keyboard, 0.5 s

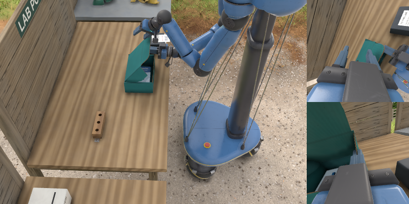R -69 1213 1505, -99 -5 13, 13 6 99, 2. L -97 1066 1453, -58 72 38, 81 55 19, 56. Base. Camera 1346, -2 75 67, 100 2 0

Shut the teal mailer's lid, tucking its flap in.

R> x2 L> d33 f54 w1 k7 e10 l4
